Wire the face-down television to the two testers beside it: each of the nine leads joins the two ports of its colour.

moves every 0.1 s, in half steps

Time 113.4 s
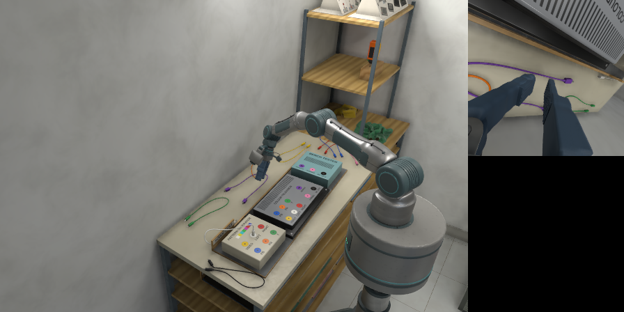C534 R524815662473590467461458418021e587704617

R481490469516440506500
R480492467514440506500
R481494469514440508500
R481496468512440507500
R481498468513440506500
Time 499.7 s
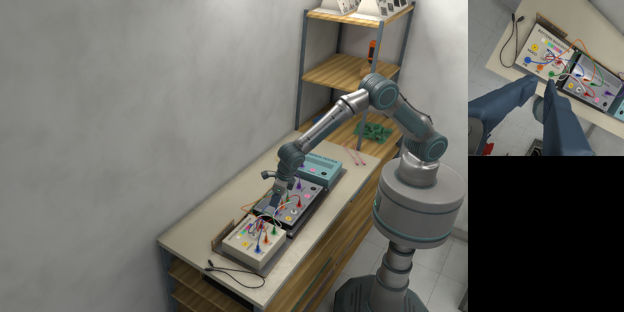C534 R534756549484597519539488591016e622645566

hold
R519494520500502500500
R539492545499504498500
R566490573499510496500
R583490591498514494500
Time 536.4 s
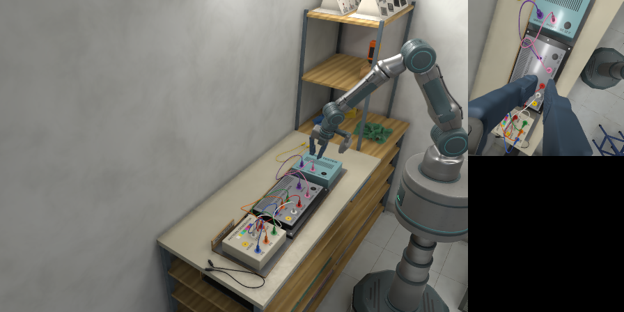C534 R591756627489597522586520453017e668628606

hold
hold
hold
hold
R505494520499508503500
R509490543499518505500
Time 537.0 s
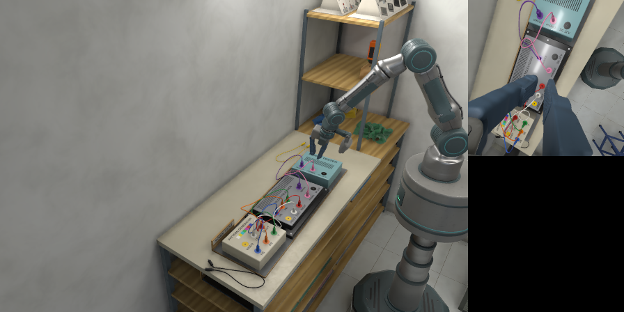C534 R591755628489597522585521452017e669628606

R513488567495534508500
R516488578495546511500
R516490583493556513500
R517490583494558514500
R517492584492560515500
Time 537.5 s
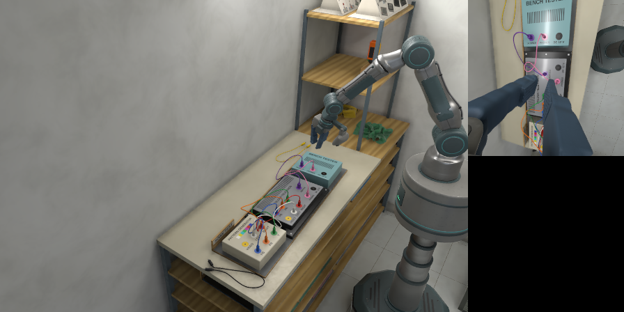C534 R594753647488597521557524421017e671628614

R515494582492560514500
R516496582492560514500
R515498582494558515500
R516500584495558515500
R517502585495560515500
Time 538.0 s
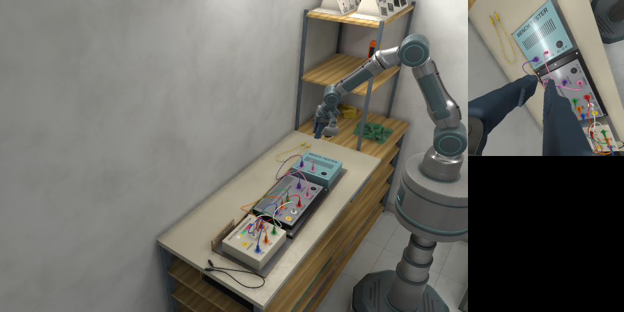C534 R597753669487597521506522403017e672629623

R515504584493560515500
R516508584492560514500
R516512585494558515500
R516516585493558514500
R515520584493558515500
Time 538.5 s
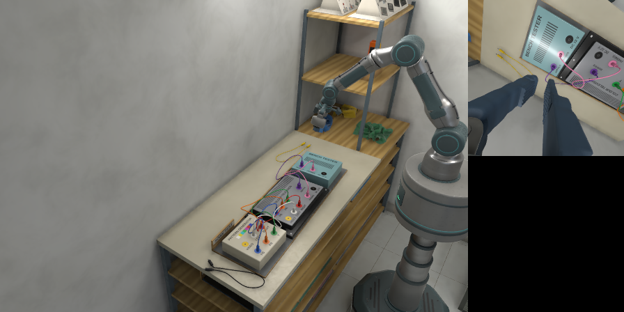C534 R601756691486597521453513413017e671634634

R516524584494560514500
R516530583493560514500
R516536581494560515500
R515542577493558516500
R514548575494558515500
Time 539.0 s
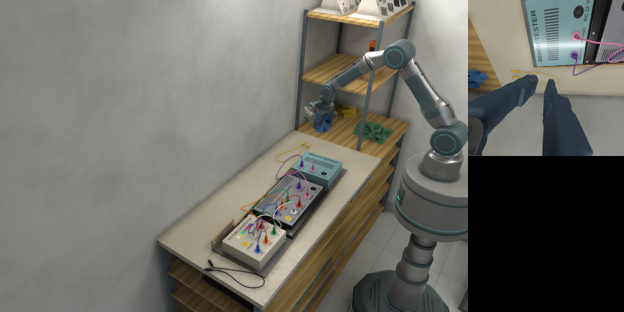C534 R604765712486597522414499449017e668642648

R513556573492558514500
R513562569492560514500
R513566567491558514500
R512570565491558517500
R513572565493558516500
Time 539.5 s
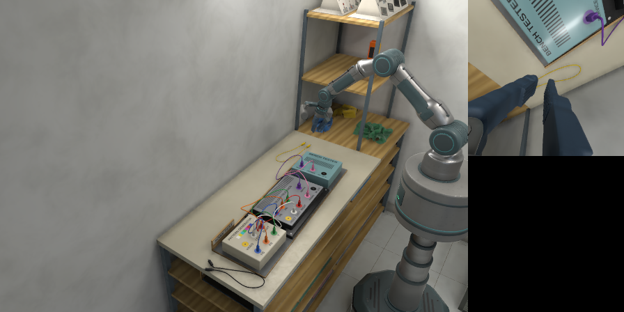C534 R607782731485597521401485500017e665658663

R512572566493560516500
R512570565492558517500
R512570567494558518500
R513572572496556519500
R512576577498550517500
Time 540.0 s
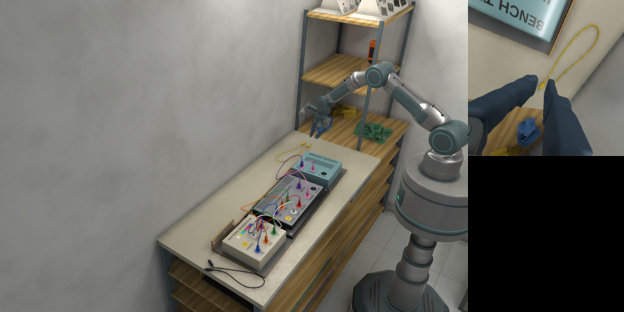C534 R610802749483596522418474550017e665677676

R515578586503538515500
R514576588507526512500
R514562576508516509500
R509542555508508506500
R505518530
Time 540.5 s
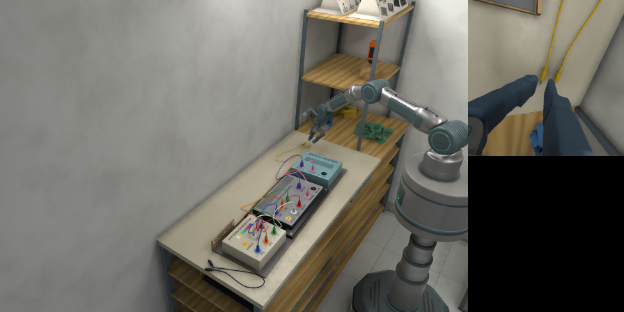C534 R613820769480594529434465567017e667701685

R500504508504500501500
hold
R501496496
R500496497
R491508492
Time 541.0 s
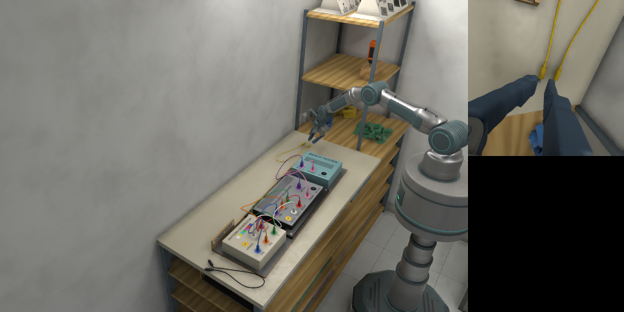C534 R613821770479593530434464566017e667703686

R484520488
R478534488499500501500
R480538495
R489536500
R496526502
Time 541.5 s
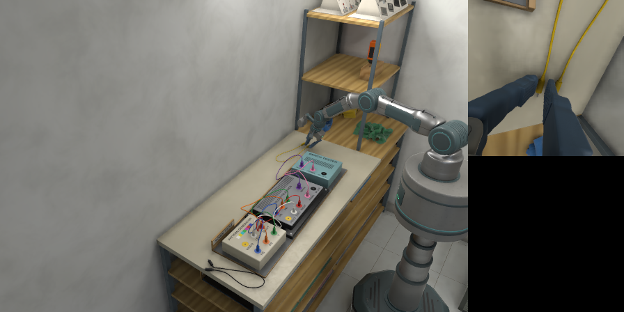C534 R608829769479593529434464567017e665713685

R499518501
R499512501
R497506500
R500504497500500500490
hold
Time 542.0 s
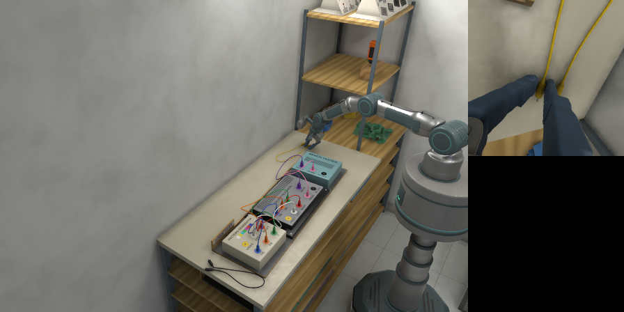C534 R608832770479593529434465567016e665718685

hold
hold
hold
hold
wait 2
R501496496
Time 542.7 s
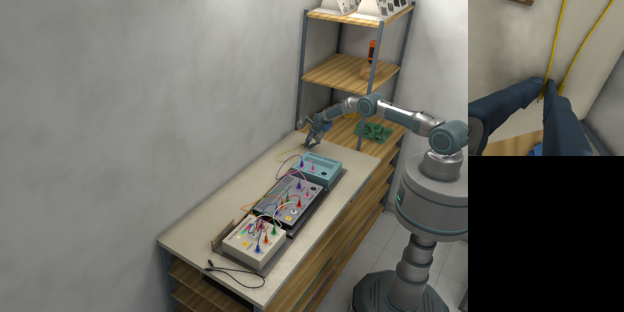C534 R607833770479593529435464567008e665718685

R500486494
R497468489
R489438476501496499500
R480414462500490494500
R469396448500474486500
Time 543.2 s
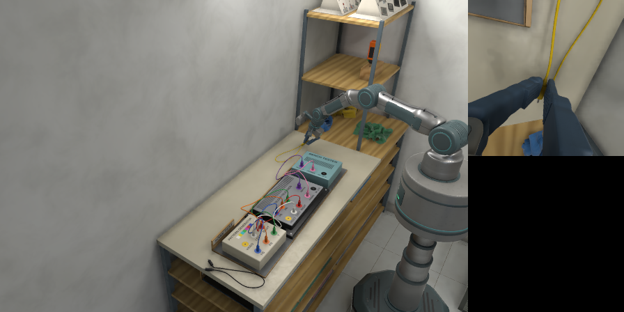C534 R604820765480594529430466563008e663706683

R465390439501460479500
R460388431501452475500
R457390427502448473500
R454396423504446472500
R451404419505444471500
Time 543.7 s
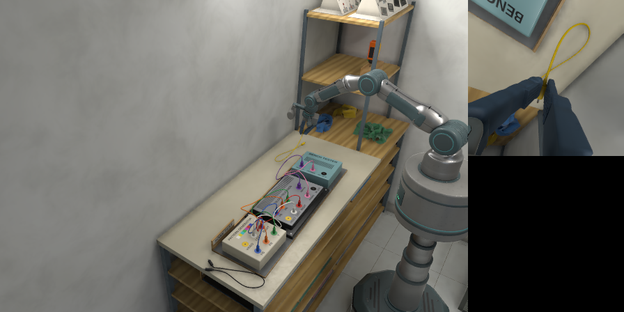C534 R593794748489596525405483525008e657683672

R447414413504446471500
R444426409505446470500
R441440407504446471500
R441454406505448472500
R449468417504456476500
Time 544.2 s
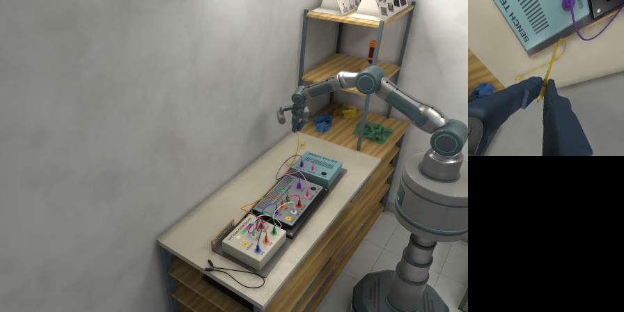C534 R579778725501596527403508478008e648674657

R460482433501466482500
R479492463501480490500
R495496485
hold
hold
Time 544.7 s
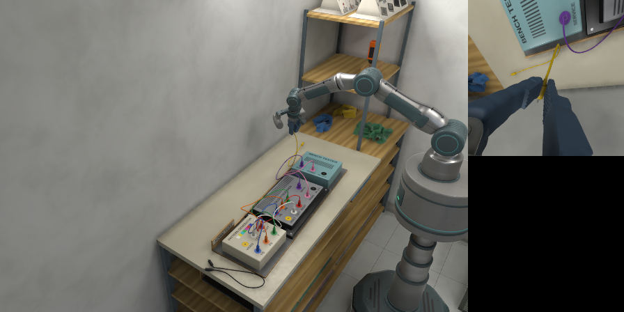C534 R574777719504596529407514466008e644673652

hold
hold
R502498494
R500498494
R500496494
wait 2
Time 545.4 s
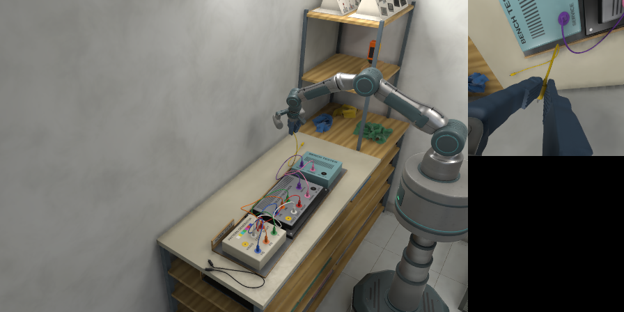C534 R574777718504596528407514466008e644673652

hold
B503501500
B513505500
B527511500
B539516501
B544518501
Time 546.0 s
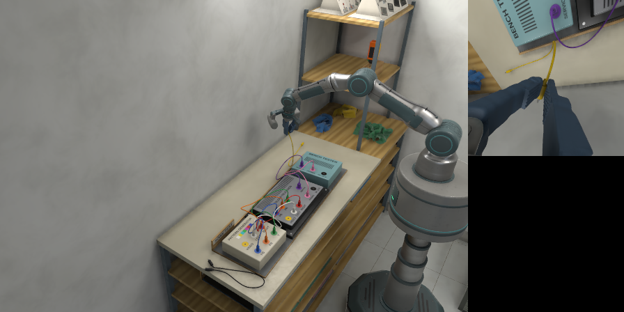C534 R564777718504596528407514466008e633674651

B541517501
B531513500
B517507500
B506504500
B502508501
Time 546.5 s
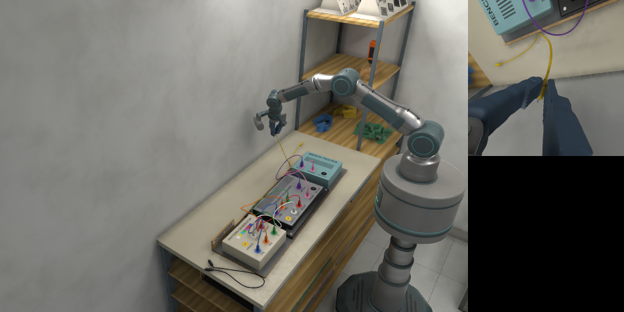C534 R549777716504596528407514466008e620672650

B505516500
B509525500
B512533500
B515540500
B517546500
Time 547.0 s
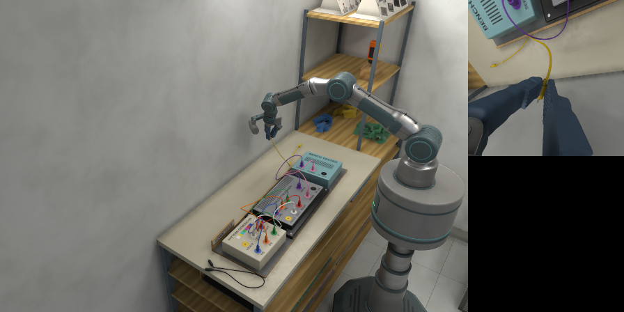C534 R541777705504596528407514466008e610673638

B519552500
B521557500
B523562499
B524566500
B525568500
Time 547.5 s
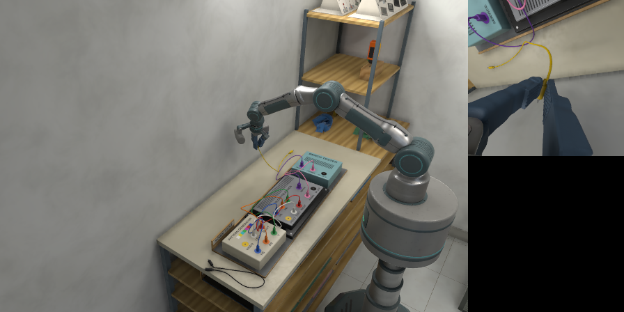C534 R521777680504596528407514466008e591673614

B526570500
B526571500
B526571500
B526570500
B526568499
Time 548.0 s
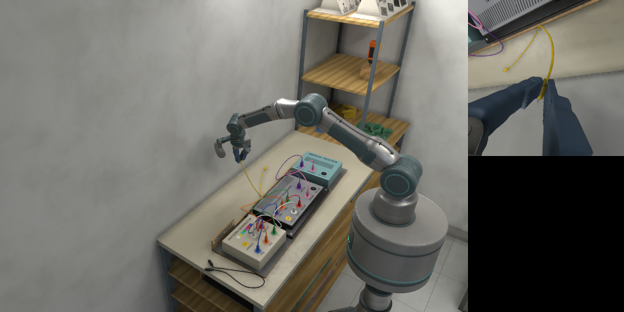C534 R497777650504596528407514466008e567673584

B524566499
B523562500
B521558500
B519552500
B517546500
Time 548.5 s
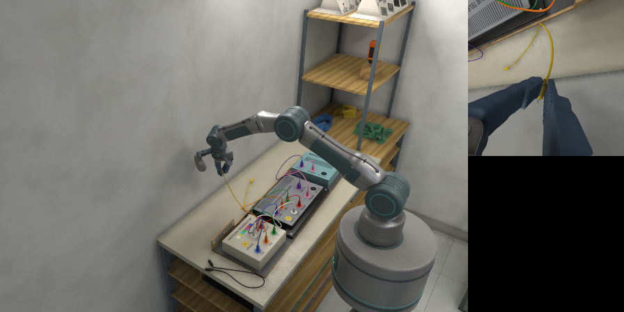C534 R477777625504596529407514467008e546673558

B515540500
B512533500
B509526500
B506518500
B504509500
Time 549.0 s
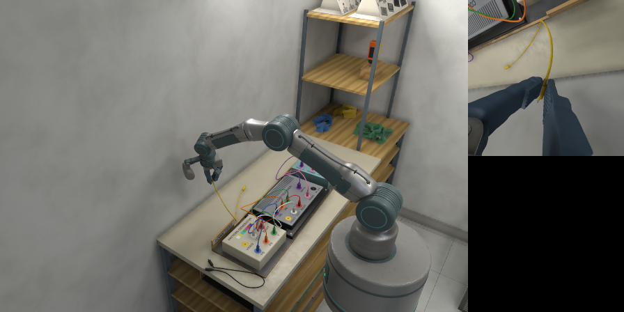C534 R466777611504596529407514467008e536673545

hold
hold
hold
hold
hold
